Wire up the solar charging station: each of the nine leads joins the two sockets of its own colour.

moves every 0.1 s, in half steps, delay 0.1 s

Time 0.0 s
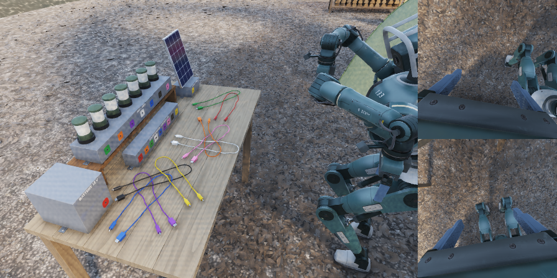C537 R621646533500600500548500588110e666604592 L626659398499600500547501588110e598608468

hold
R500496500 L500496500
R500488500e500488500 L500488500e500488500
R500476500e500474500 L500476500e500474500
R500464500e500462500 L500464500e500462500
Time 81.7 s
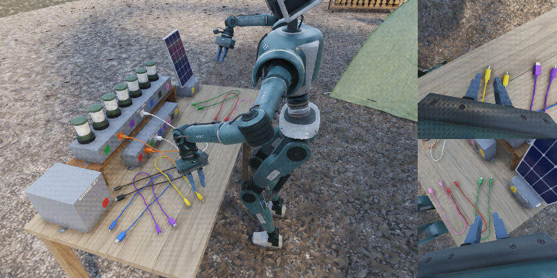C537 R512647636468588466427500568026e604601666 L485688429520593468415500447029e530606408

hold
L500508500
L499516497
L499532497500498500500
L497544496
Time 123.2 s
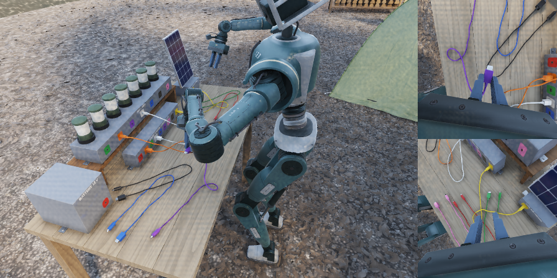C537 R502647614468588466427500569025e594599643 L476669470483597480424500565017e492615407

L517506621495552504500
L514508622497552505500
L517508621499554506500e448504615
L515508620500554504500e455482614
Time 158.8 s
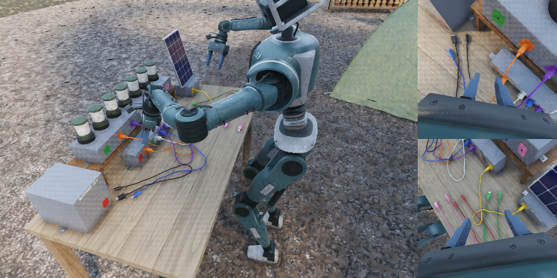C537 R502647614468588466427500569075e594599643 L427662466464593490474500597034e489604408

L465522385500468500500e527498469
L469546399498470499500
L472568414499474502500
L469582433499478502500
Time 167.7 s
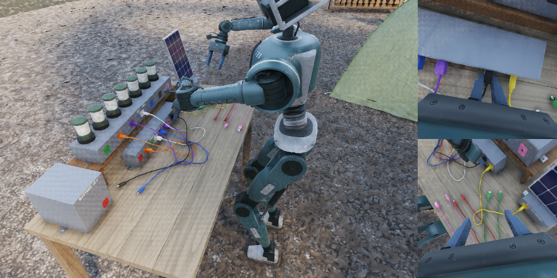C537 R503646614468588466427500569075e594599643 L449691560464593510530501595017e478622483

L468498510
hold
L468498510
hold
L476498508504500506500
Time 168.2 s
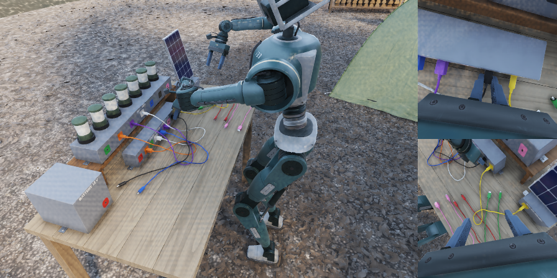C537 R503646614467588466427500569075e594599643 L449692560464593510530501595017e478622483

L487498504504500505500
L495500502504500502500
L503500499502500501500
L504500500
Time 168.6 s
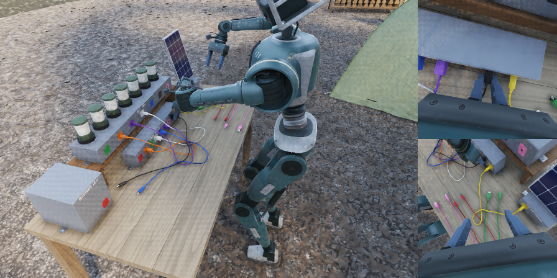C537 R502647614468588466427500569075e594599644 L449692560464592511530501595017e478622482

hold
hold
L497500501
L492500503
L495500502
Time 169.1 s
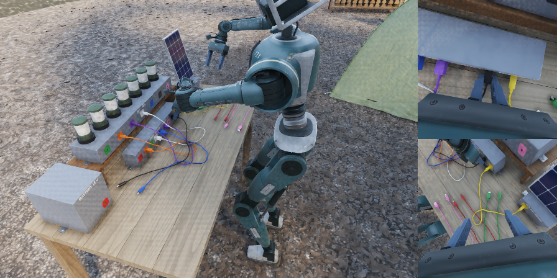C537 R502647614468588466427500569075e594599643 L449692560463592511530501595017e478622482

L497500501500500500513
hold
hold
L501502498
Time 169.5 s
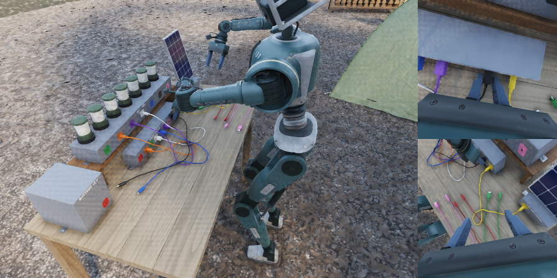C537 R502647614468588466427500569075e594599643 L449692560464593511530501595030e478622482

hold
hold
L500500500
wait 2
L503490499
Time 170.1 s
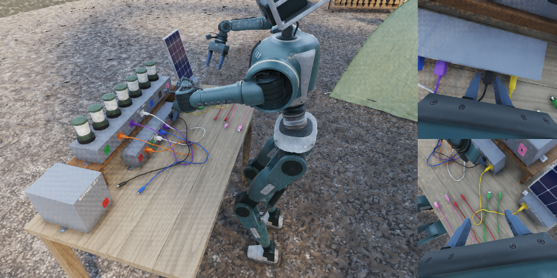C537 R502647614468588466427500569075e594599643 L449692560464593511530501595030e478622482

L505478498
L511456497e489472490
L516438495e487462486
L519420489e485456481
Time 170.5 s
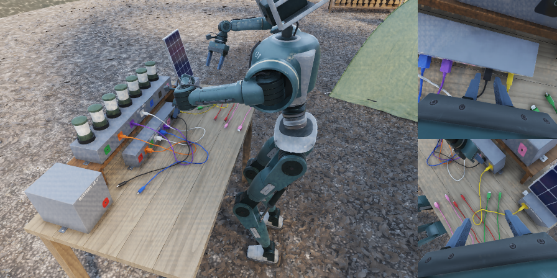C537 R502647614468588466427500569075e594599643 L451683559464592511530501595030e476617480

L517410484500498500500e486456479
L510404471500492500500e485450468
L500404455500486500500e485446459
L489410434500480500500
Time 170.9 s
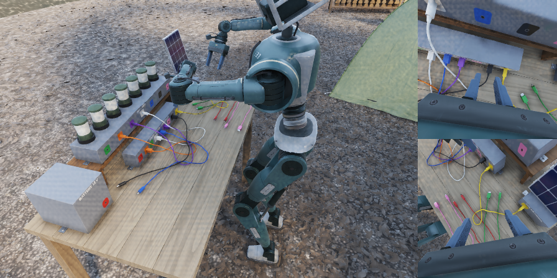C537 R502647614468588466427500569075e594599643 L453664553463592510526500597030e473607473

L480422416498474499500
L474448397499468497500
L470472383501462498500
L467490375500460500500e502492404
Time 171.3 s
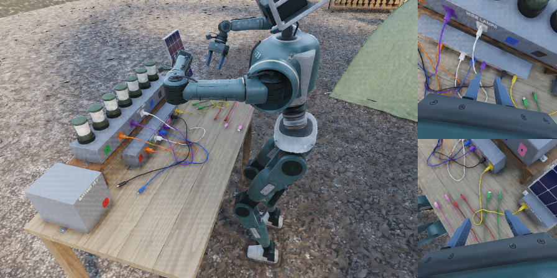C537 R502647614468588466427500569075e594599643 L449652533462593502504500600030e471602457

L466498370498460499500e508490405
L467502368498458499500
L468502369500458500500
L468500369500458500500
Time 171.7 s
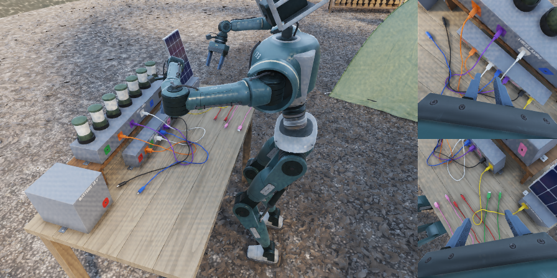C537 R502647614468588466427500569075e594599643 L442652506463593491475500597030e474601437

L468500369498460499500
L468502369498460499500e536498417
L470502370500460500500e538492425
L469504372500458500500
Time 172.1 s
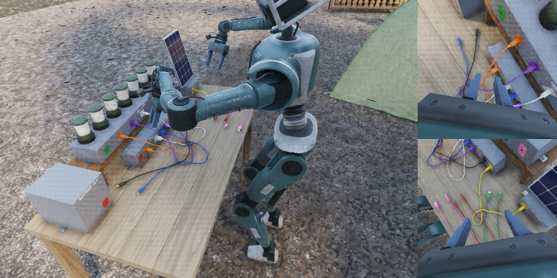C537 R502647614468588466427500569075e594599643 L436652478468593481448500585030e481601419

L470510374500460500500
L472530384500464500500
L476554398500468500500
L481578418498472499500
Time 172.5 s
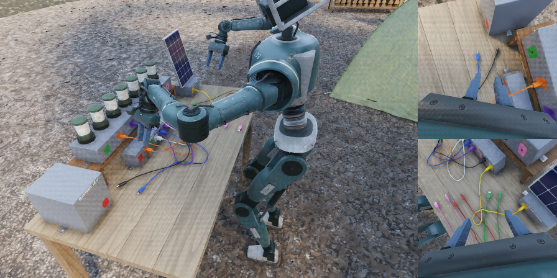C537 R502647614468588466427500569075e594599643 L431658454474593474427499569030e489604408

L485590434498476499500
L491596452500480500500e503524499
L494594468499482502500e501522503
L497582480499486502500e495522509
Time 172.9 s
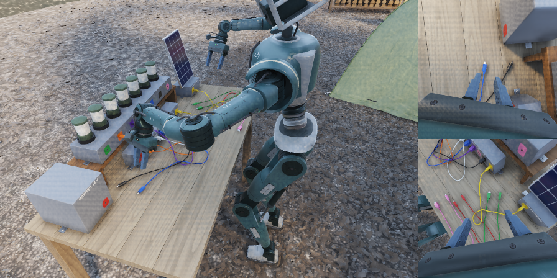C537 R502647614468588466427500569075e594599643 L428677443479593469417500556030e490609408

L499568488500488500500
L499544493
L500524496500496500500
L499510497
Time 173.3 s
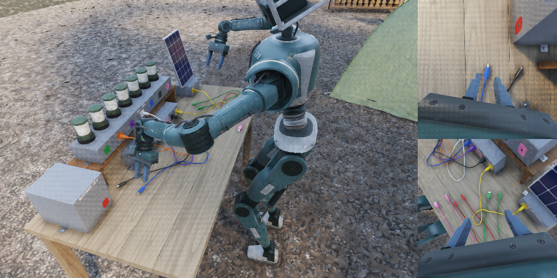C537 R502647614468588466427500569075e594599643 L428688441481593468414500551030e489613409

hold
hold
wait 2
L498506499
L496516495
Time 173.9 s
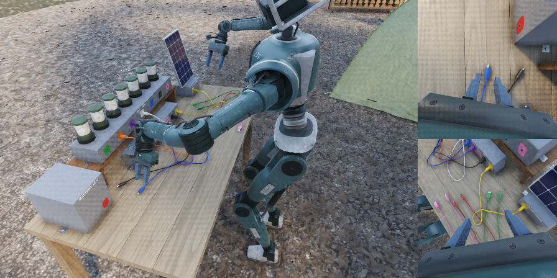C537 R502647614468588466427500569075e594599643 L428688441481593468414500551030e489613410

L495532493500498500500
L496542491
L498542495
L499538497
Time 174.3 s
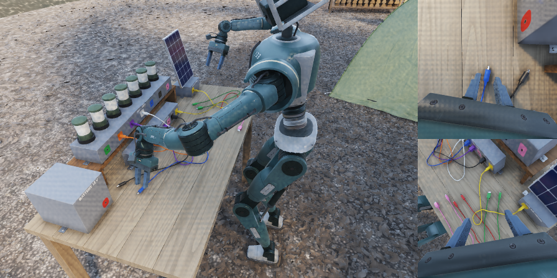C537 R502647614468588466427500569075e594599643 L427696440481593467413500550030e488616411

L499524502
L500514500
hold
hold
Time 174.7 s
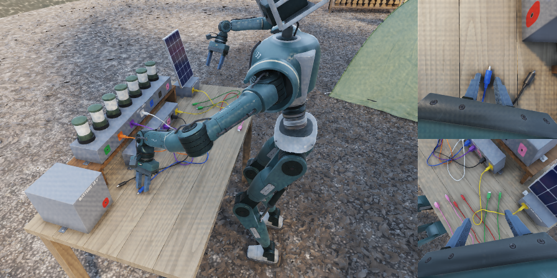C537 R503647614468588466427500569075e594599643 L427699440481593467413500550030e488617412

L500508500501500498470
hold
hold
hold
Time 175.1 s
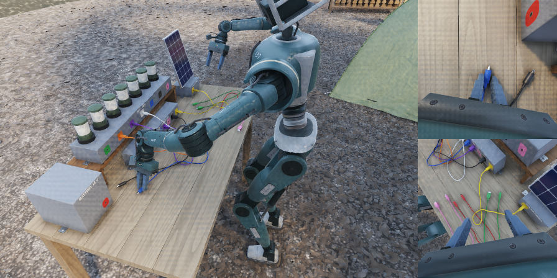C537 R502647614468588466427500569075e594599643 L426699440481593468413500550012e488617412

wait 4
L501502498
L501494498500500500500
L500472500
L499444502
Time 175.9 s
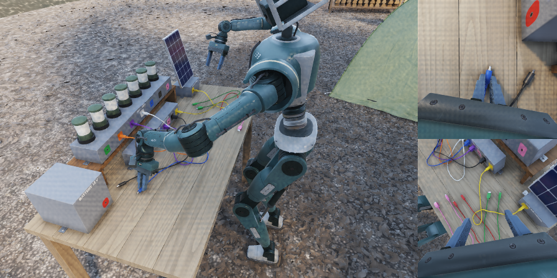C537 R502647614468588466427500569075e594599643 L427697440481593468413500550011e488617411

L499422502e506464483
L501410503
L509404505500502500500
L519408512500506500500
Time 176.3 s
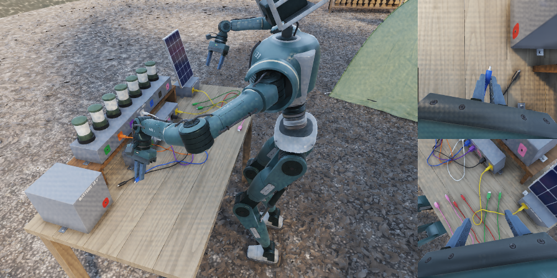C537 R502647614468588466427500569075e594599643 L427679441481593468414499551011e490610408

L537422528500514500500
L553438545500520500500
L558456566498528499500
L549470584498532499500e486490513
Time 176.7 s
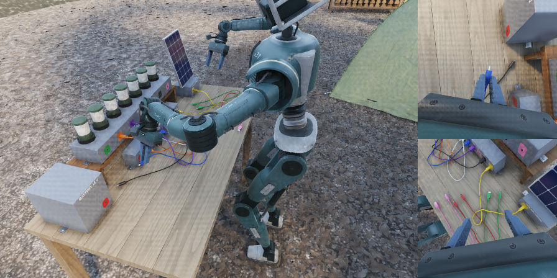C537 R502647614468588466427500569075e594599643 L437665449476593471422499562011e492606404

L535484603501536498500e467490537
L523490613501538498500
L517494619500540500500
L517496621500540500500
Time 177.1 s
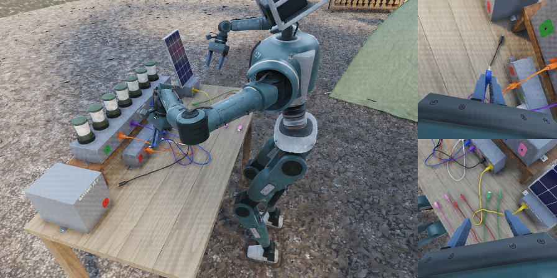C537 R502647614468588466427500569075e594599643 L442662472469593478441500581011e484605414

L517498621500542500500
L514496622500542500500e461496576
L515494620502540501500
L515494620503540499500
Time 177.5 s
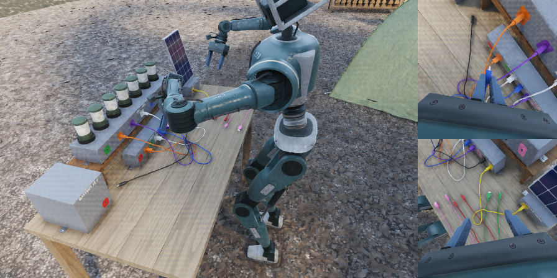C537 R502647614468588466427500569075e594599643 L445661497464593487467500595011e476605430

L517496621501540498500
L515496620500540500500e479496588
L509494619500538500500
L499494616500538500500
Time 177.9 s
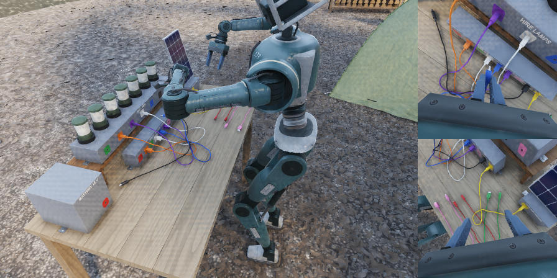C537 R502647614468588466427500569075e594599643 L448661522463593498495501600011e472605449

L481494612502534501500
L465498603502530501500
L457508588502528501500
L457522570501526503500
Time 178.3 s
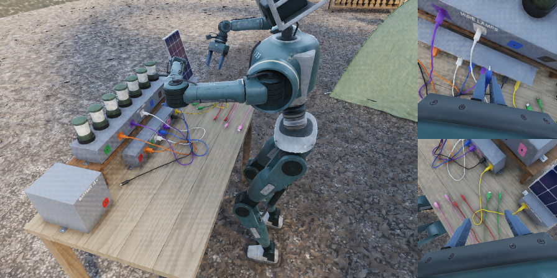C537 R502647614468588466427500569075e594599643 L442660544464593506518500598011e472606466

L464530549501522503500
L473530531500516500500e506510528
L478520516500508500500
L482510509
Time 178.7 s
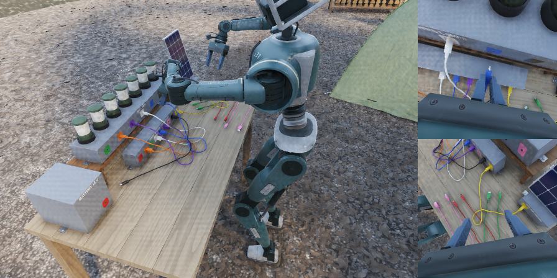C537 R502647614468588466427500569075e594599643 L436666552464593511530500595011e473608473

L485504503
L490500502
L495498502500502500500
hold
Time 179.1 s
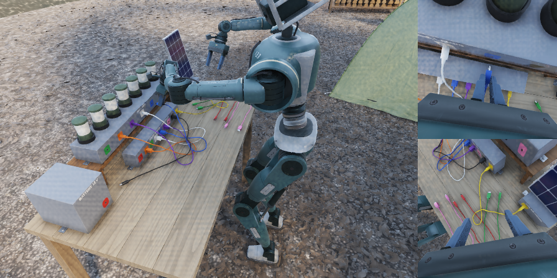C537 R502647614468588466427500569075e594599643 L434666552464593511530500595011e473609474

hold
hold
L493502501
L487502503
L481502506
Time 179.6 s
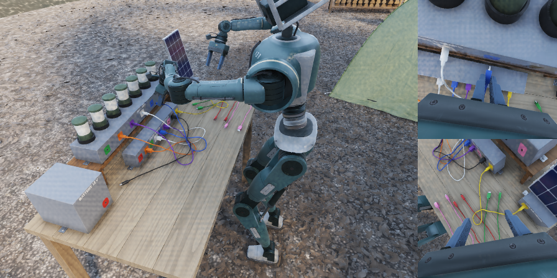C537 R502647614468588466427500569075e594599643 L432666553464593511531500595011e473609475

L476500508
L474500507
L476500508
L473500509501500503500
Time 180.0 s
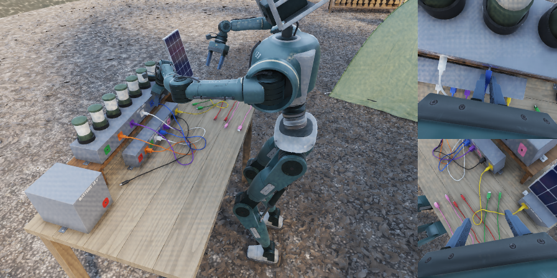C537 R502647614468588466427500569075e594599643 L428666554465593511531500595011e474609478

L470500510502500505500
L468500510503500508500
L470500510
L470498510
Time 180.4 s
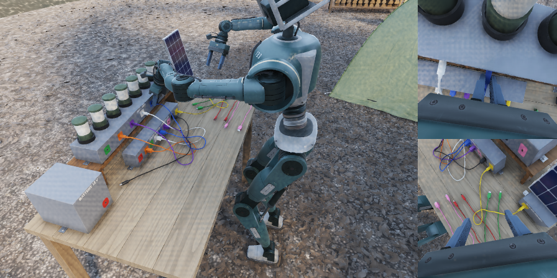C537 R503646614467588466427499569075e594599643 L426667555465593510530501595012e475610481

L473498509
hold
hold
L481498506
L489498503504500506500
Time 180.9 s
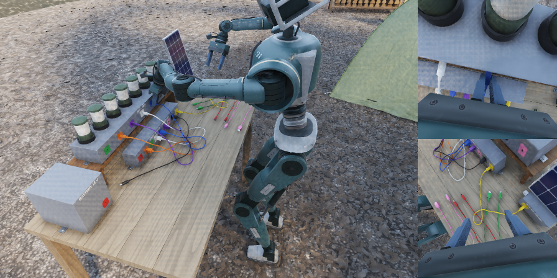C537 R503646614468588466427500569075e594599643 L426667555465593510530501595011e475610481

L497500501503500504500
L504500497502502501500
L505500498
hold
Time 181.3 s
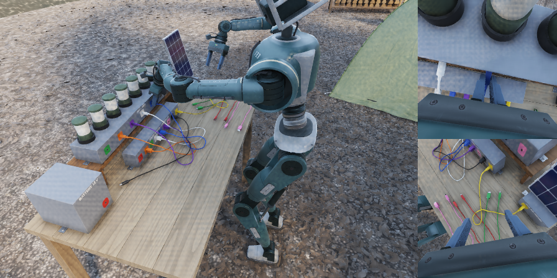C537 R502647614468588466427500569075e594599644 L426667555464593511531500595011e474610479

hold
L497500501
L493500501
L496500500
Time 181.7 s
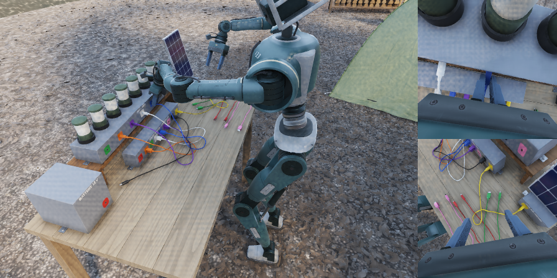C537 R503647614468588466427500569075e594599643 L426667555465593511531500595011e475610480

L498500499500500500514
hold
L501500498
hold
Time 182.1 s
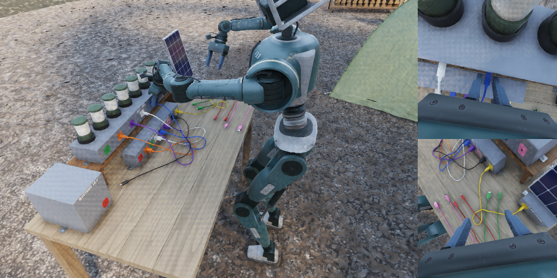C537 R502647614468588466427500569075e594599643 L426667554465593511531500595025e475610480

hold
hold
R497502489 L503494499
R492504471 L509482496e496486491
R483508442501502498500 L519464489e492472476
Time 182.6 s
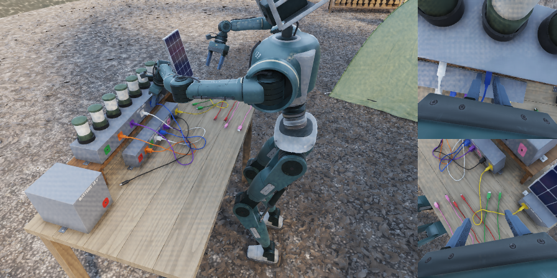C537 R502647613468588466427500569075e593599644 L426666554465593511531500595025e474609479

R476512416502504496460 L527452478500504500500
R470516392504504497460 L533452454500514500500
R467518380503504499460 L534458430501526503500
R466518374501506498461e395480489 L531470404501536503500
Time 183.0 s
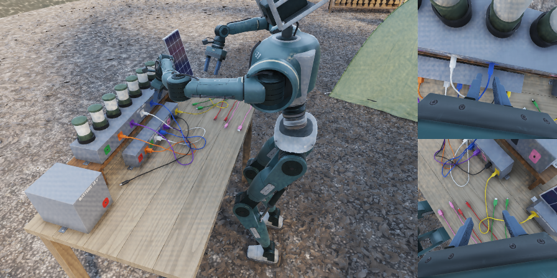C537 R496650594468589468429500570056e579596644 L432657548465593514537500593025e471604465

R466518374502506496500e381472477 L531480388501542503500
R465518376502506496500 L531488379504546502500
R465518376502504496500 L532488377504548502500
R465518376502506496500 L532488377503548504500e549496357
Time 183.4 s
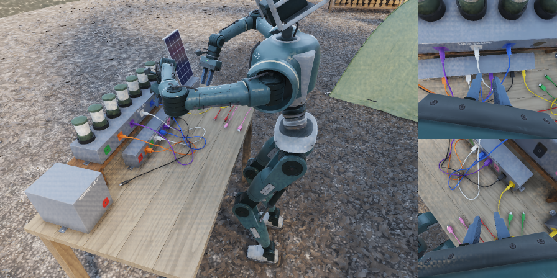C537 R489654568469591471432500573022e553592637 L439652525468591526563500578025e475604434

R465518376 L531488379501546503500
R466518374501506498500 L532490377502546501500
R466518374501506498500e391496401 L532490377504548502500
R466518374504506497500 L533488375504548502500
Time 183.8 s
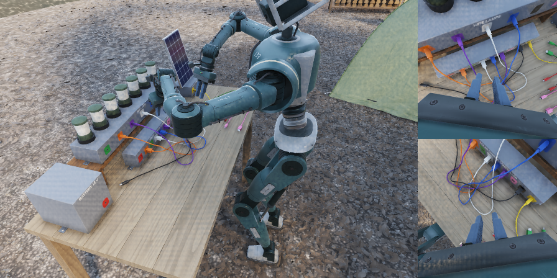C537 R481657542470592473434500575022e528591619 L446650499477590536585500553025e490603407

R464516378 L532488377504546502500
R466516386501504498500 L531490388503542499500
R472514402501504498500 L528492402503538499500
R479510431 L518492430502528501500
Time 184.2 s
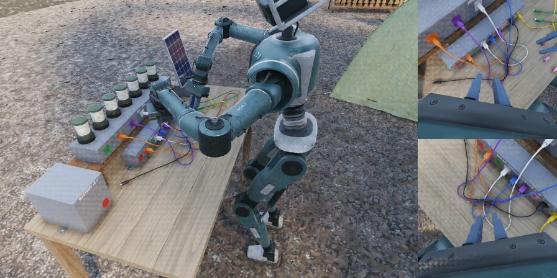C537 R474661517471592476437500577022e513593597 L453647475489589545597500523025e508603392

R488506458500502500500 L510496458500516500500
R493502483 L504498484
L502500496500502500500
hold
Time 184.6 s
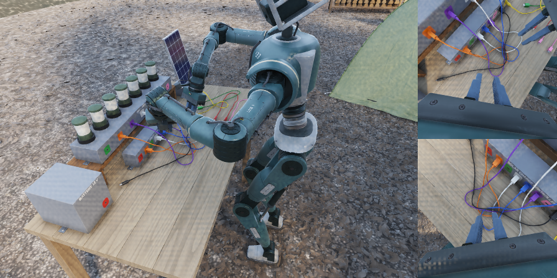C537 R472662509471593477438500578022e511594592 L455647468494588546599500513025e512602389

hold
hold
B500502500
B500505500
B500510500
